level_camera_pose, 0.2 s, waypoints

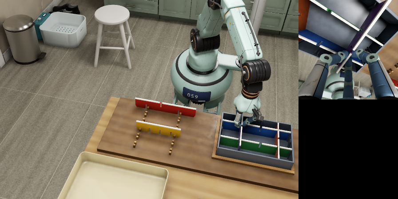R 359 985 917, 0 100 1, -97 0 25, 6, tips 0 -8 146, 11 7 147, -10 7 147. Base. Camera 1085, 0 69 73, 100 -1 0
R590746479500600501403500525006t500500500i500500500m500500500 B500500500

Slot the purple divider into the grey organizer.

R590748479500600501403500525000t500513493i493489494m507489495
